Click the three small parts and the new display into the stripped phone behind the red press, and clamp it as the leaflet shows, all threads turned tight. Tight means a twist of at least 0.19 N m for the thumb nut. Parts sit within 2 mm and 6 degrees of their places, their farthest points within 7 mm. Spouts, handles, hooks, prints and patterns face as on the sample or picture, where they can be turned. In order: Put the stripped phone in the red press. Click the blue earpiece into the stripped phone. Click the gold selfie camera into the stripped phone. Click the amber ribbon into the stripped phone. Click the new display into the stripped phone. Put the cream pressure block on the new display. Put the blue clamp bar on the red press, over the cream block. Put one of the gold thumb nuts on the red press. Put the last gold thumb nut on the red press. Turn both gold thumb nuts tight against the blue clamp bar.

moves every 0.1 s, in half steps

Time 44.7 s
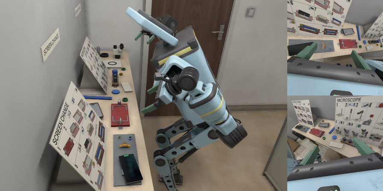C529 R501613655441552438429504570110e571650704 L510624460432567531519475595110e599644441

hold
R500496500 L500496500
R500486500e496490499 L500486500e495492496
R502472501e492478498 L500472500e491484493
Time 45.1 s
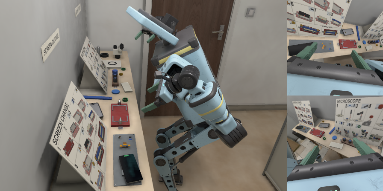C529 R501611655441552438429504570110e571649704 L510621460432566531519475595110e598643440

R502460501e494466498 L500462500e490472491
R500450500499500502500e495456503 L502452501500500500500e489464489
R500444500e495448505 L502444501499500502500e486460484
R500450500e495452503 L500450500e487462486
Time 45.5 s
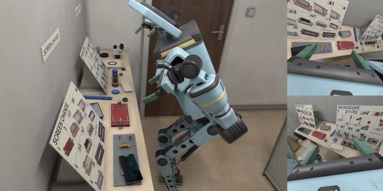C529 R501600655441552438429503570110e569639704 L511610460432566531520475595110e595636438

R500456500e498458499 L501458498e490466491
R500456500e498458499 L500458500e490464491
R502456501e501458498 L500456500e490464491
R502456501e501458498 L500456500e490464491
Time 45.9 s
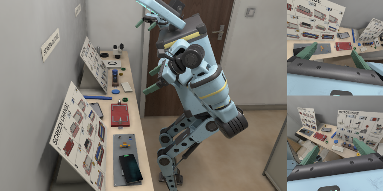C529 R501590655441552438429503570110e569630704 L511600460432566531520475595110e593627435

R500456500e501458498 L500456500e490464491
R500454500e502456499 L500454500e488464490
R500456500e505456497 L500456500e486466490
R500460500e505458495 L500460500e486468490
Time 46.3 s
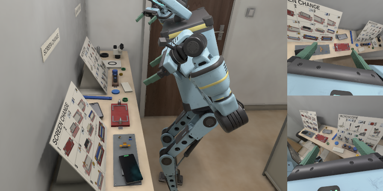C529 R501580655441552438429503570110e569620703 L511590460432566532520475595110e590619433

R498472499e507468491 L500470500e489474495
R496486501e507480489 L498482499e488484497
R496498501501500498500 L498494499499500498500e487496496
Le487502496
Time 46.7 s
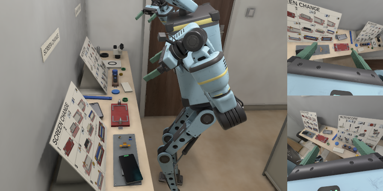C529 R501578655442553438429504570110e571615702 L510588460433567531520475595110e587616432

L500500500
L500498500
hold
B500501501
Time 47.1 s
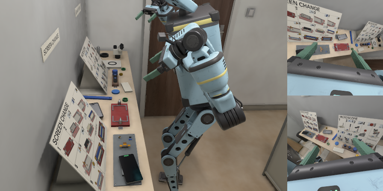C529 R501578655442553438429504570110e571615702 L510588460433567531519475595110e586616432

B500505506
B501511515
R501498496 B502519526
B502525534
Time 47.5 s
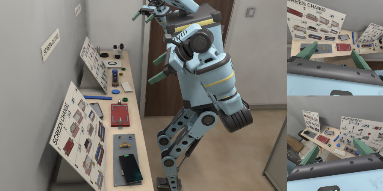C529 R495578645445552435425504566110e564615697 L515587451431567527514475596110e591616428

B502530539
B502532542
B501532543
B501529540
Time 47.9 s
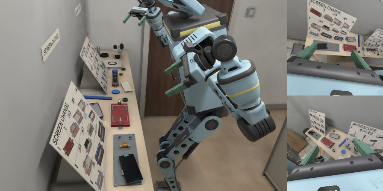C529 R483578620454553428417504556110e545615681 L528588430428567518502475597110e606616417

B501525534
B501519526
B501512517
hold
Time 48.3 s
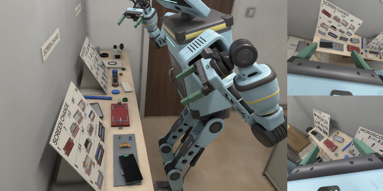C529 R478577606459553425413504550110e534615670 L536588419427567513495475597110e617616412

hold
hold
hold
hold
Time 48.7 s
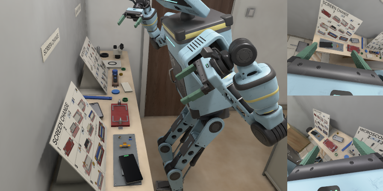C529 R478578607459552425414504550110e534615670 L536588420427567513495475597110e617616412

hold
hold
hold
R491518483504494500487 L490518501497508498475
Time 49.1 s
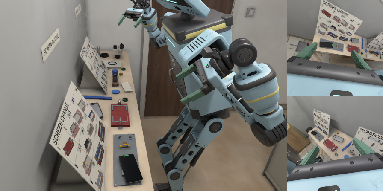C529 R478578606459553425413503550109e534615670 L536588420427567514496476597107e617616412

R483538462509488501500 L479538504493518496500
R474558446514484499500 L467554504491526495500
R469566438516480500500 L463564504489530496500
R469566438514480499500 L465564505489530496500
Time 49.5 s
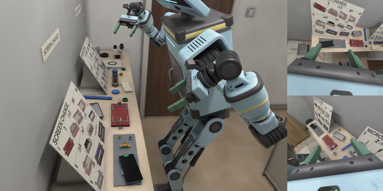C529 R473589596468560426408500540097e532611671 L529599421432570522512481598085e616619413

R470564439514480499500 L466562506490530494500
R471564442513482501500e454492487 L467562504490530494500
R469568441515482502500e431532460 L466564503489530496500
R466570434516478500500e423542446 L461568503489532496500
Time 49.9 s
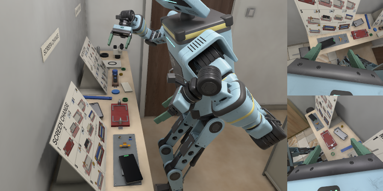C529 R466606581480569430403496523097e522610668 L521615422443576531537489592085e614619412

R465572433516478500500e427528446 L460572505487534495500
R466576434516480500500e435526444 L461574503488534493500
R469580438517480498500 L463574504488532493500
R468576440516480500500 L461574503487532495500
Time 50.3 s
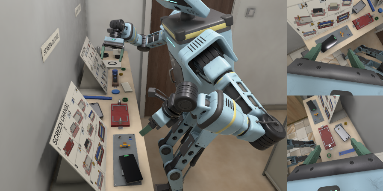C529 R459623567492578438400495506097e507617655 L512631423456582537559495581085e609615406

R469582438516480500500 L461576503487534495500
R469582438516480500500 L462576501487534495500
R468582440516480500500 L462578501487534495500
R467582442516480500500 L461576503489532496500
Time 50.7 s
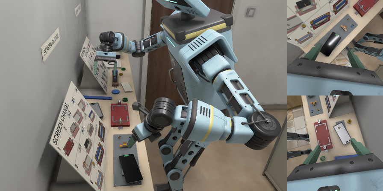C529 R452642553501585447401495489097e497623640 L504649424470587539578499563085e598608398

R468582443516480500500 L461572503489532496500
R469582441516480500500 L468562500489526496500
R469582441516480500500 L478544499493518496500e440432472
R470580444516480500500 L487526499497512498500e457446482
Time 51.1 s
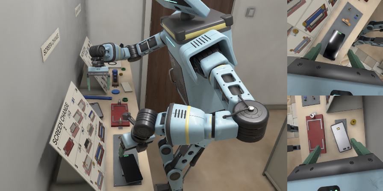C529 R446658542509590458403497475097e490625623 L498660424479590538588500548085e584595391

R470576444515482502500 L494510499e479472492
R475564451511486502500 Le498496499
R480544463504492500500
R488526477
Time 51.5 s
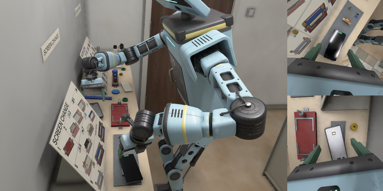C529 R440673531513594467407500463097e485625607 L497662424480591537589500546085e581592390

R494512490502500501500
hold
hold
hold
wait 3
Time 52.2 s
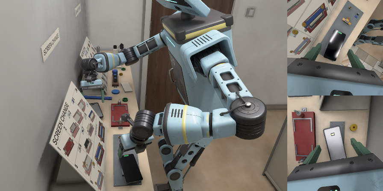C529 R440673531512594468407500464097e485625605 L497661424480591538589500546085e581592390

R501522505
R502544513
R502550513501498498500
R499544509
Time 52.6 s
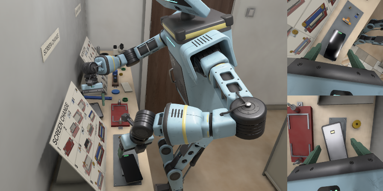C529 R440681533513594468407500463097e486627606 L497661424480591537589500546085e581592390

R500534504
R501524503502500501500
hold
R500504500
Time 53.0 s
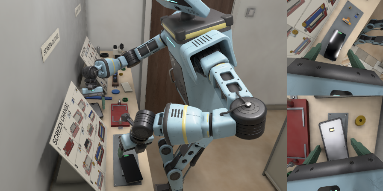C529 R441686534513594469407500463097e487629605 L497661424480591538589500546085e581592390

R500502500500500500469
hold
hold
hold
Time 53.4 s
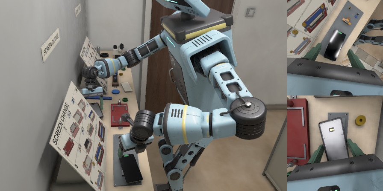C529 R441686534513594469407501463072e487629605 L497662424480591538589500546085e581592390

hold
hold
R500498500500500500493
R500498500500500500504
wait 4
R504476500
R514450499499502502500e501498519
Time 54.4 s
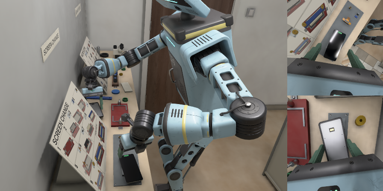C529 R441684534513594469407501463072e487628606 L497662424480591538589500546085e581592390

R532432500499506502500e504500530
R553432500500510500500e510504536
R574452499501514498500
R593480496501518498500
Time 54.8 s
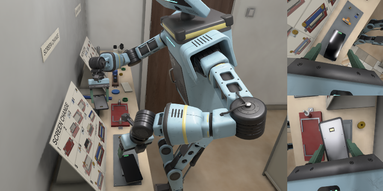C529 R452671533510594468405500470072e490629613 L497661424480591538589500546085e581592390

R601502496500522500500
R596512498500522500500
R578536497498516499500
R555556497498508499500
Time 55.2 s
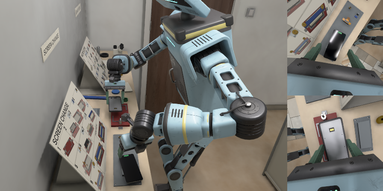C529 R472674532505594466401499484072e498637620 L497661424480591538589500546085e581592390

R533558498501504498500
R517544498500502500500
R505522499
R502508501
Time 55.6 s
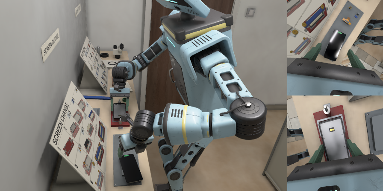C529 R477684532504594466401500486072e503641621 L497661424480591538589500546085e581592390

hold
hold
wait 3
R499500502502502504500
R499500502503502506500
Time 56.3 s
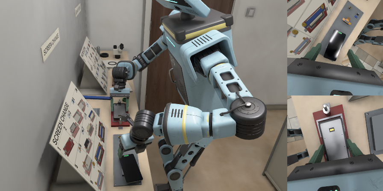C529 R477684532503594467401499487072e503641622 L497662424480591538589500546085e581592390

R500502500501500505500
R500504500500500504500
R501504498
R502502497
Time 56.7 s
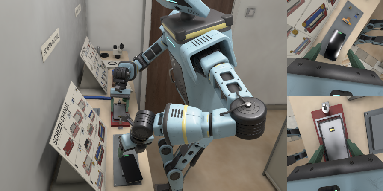C529 R477685532500595467401495487072e504641622 L497661424480591537589500546085e581592390

R502500497499500502500
R501500498496500502500
R503502502
R505502503498500499500
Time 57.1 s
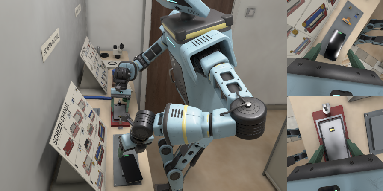C529 R478685532499594466401494487072e504641622 L497661424480591538589500546085e581592390

R503504502499500495500
R501506503501500491500
R501508503501500491500
R499508502
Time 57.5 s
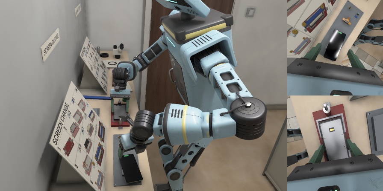C529 R478685532504594467401499486072e504641621 L497662424480591538589500546085e581592390

R499506502499500497500
hold
hold
R500500500
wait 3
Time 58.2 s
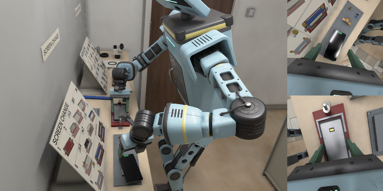C529 R478686532505594467401500486072e504641621 L497661424480591537589500546085e581592390

R500500500500500500515
hold
hold
hold
hold
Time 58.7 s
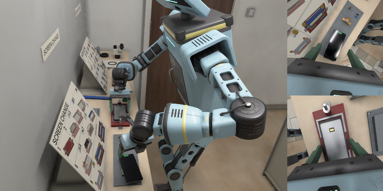C529 R478686532505594467401500486087e504641621 L497661424480591538589500546085e581592390

R499504502
R499508502
hold
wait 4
R500500500
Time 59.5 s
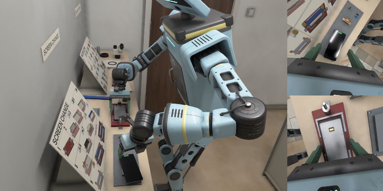C529 R478686532505594467401500486087e504641621 L497662424480591538589500546085e581592390

R500496500500500500479
hold
hold
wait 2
R499498497500500500493
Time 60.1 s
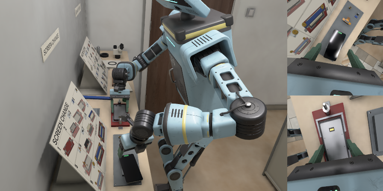C529 R478686532505594467401500486072e504641621 L497661424480591538589500546085e581592390

R500498496500500500504
R500500493
R500500493
R500500496497500501500
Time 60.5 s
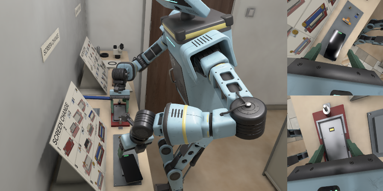C529 R478686531505594467401500486072e503641620 L497661424480591538589500546085e581592390

R501502498496500500500
R500502500
R499502502497500501500
hold
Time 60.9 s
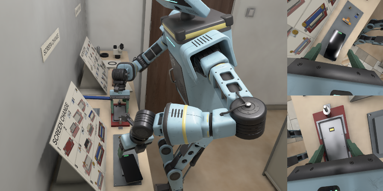C529 R478686530505593464401500486072e504642621 L497661424480591538589500546085e581592390

hold
hold
R500502500
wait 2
R500500500500500500514
hold
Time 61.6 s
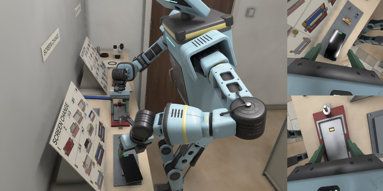C529 R478686531505593464401500486081e504642621 L497662424480591538589500546085e581592390

hold
hold
hold
hold
R502474497
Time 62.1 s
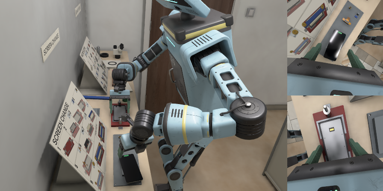C529 R478686531505593464401500486086e504642621 L497662424480591538589500546085e581592390

R503446490502500501460
R509432468501500503460
R519436444500502507460
R524454419495502516460
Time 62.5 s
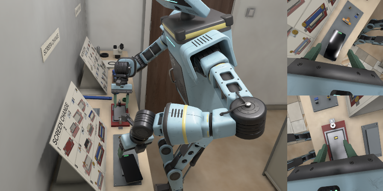C529 R480672521500593464401495487045e499640615 L497661424480591537589500546085e581592390

R526474402492502521500
R528488399492504521500
R528494403496504519500e507514412
R528502419510502506500
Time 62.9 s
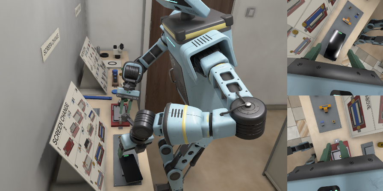C529 R487670500487591462402481489026e499642597 L497661424480591537589500546085e581592390

R529506434526500492500e483472393
R526506439533500487500e468446391
R526508443536500486500e469434394
R526514450536502486500e480434398
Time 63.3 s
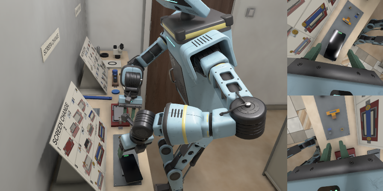C529 R491671489494598483401491486026e494632574 L497662424480591537589500546085e581591390

R524518454531502486500e500446403
R523534453521502491500
R515532467509500496500
R505514487
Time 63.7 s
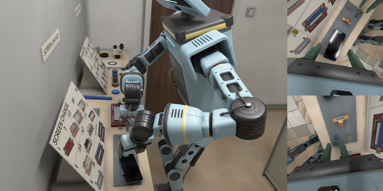C529 R495677479500600500401500487026e497625557 L497662424480591538589500546085e581592390

hold
hold
hold
R499520490493500500500
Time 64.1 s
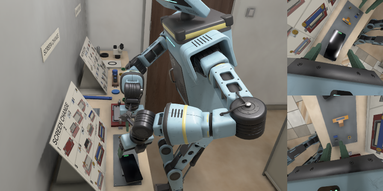C529 R495678479500600498401500487026e497625557 L497661424480591538589500546085e581592390

R498538480487500499500
R499540478485500498500
R498534480487500499500
R498528487491500499500
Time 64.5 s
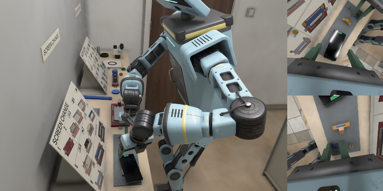C529 R495686475501599489401499487026e499628558 L497661424480591537589500546085e581592390

R500522496
R501520498
R500518500
R500510500e497496501
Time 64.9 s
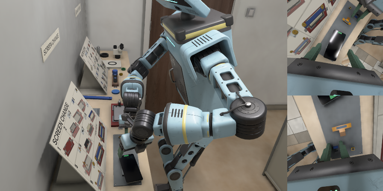C529 R495689475501599488401499487026e500630558 L497661424480591537589500546085e581592390

R500508500
hold
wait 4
R501504498
R501502498500500500487
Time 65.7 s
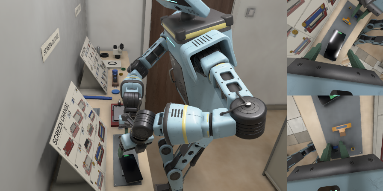C529 R495689475501599488401499487026e499629558 L497662424480591537589500546085e581591390

hold
hold
hold
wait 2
R500478500491500499500
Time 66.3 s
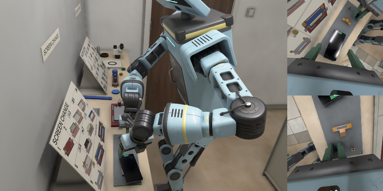C529 R495689474501599487401499487016e499629558 L497661424480591538589500546085e581591390

R500454500483500497500
R496444507477500496500
R491448516472500496500 L500500504500500500460
R487456527468500495500 L495500520506502501460
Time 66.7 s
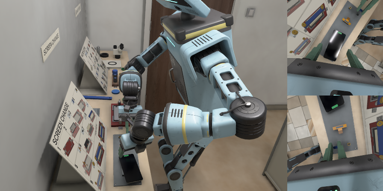C529 R494677476504595469401500487016e494630568 L497662425480590538589500546072e581591390

R485462533464500495500 L489498542513504505460e493510500
R483466537464500495500 L486498564519504507462e498548508
R482466538464500495500 L484500581526506508500e495568513
R482466538464500495500 L481498586527508509500e491578520
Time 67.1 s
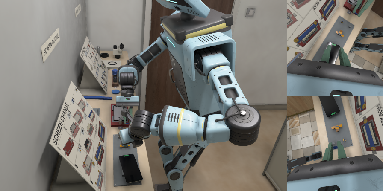C529 R491670484507582444401500487016e493636588 L494661440478582553591498542027e579599391

R483468541464498495500 L480496587527508509500
R482470543464498495500 L480496587527508509500
R481474545464500495500 L482498587527508509500
R482474543462500494500 L482496587527508509500
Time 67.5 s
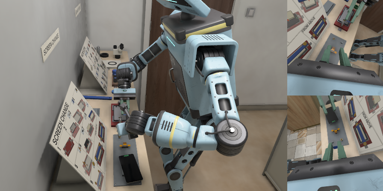C529 R487663494510563423401500487016e497639608 L489660460477568570593496535027e576616397

R484478539464498495500 L482496584527508509500
R487480539464498495500 L482496584527508509500
R486482540464498495500 L482496584527508509500
R485482542464500495500 L482496584527508509500
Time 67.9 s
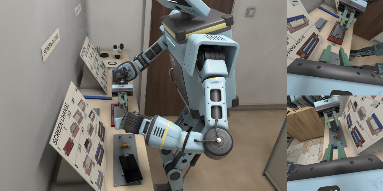C529 R484659503513540409401500486016e505641622 L485659479478550584596496528027e571630406

R482484543462500494500 L482496584527508509500
R484484544462498494500 L482494584527506509500
R483486546464498495500 L482494584527506509500
R485484547464500495500 L483494582527508509500
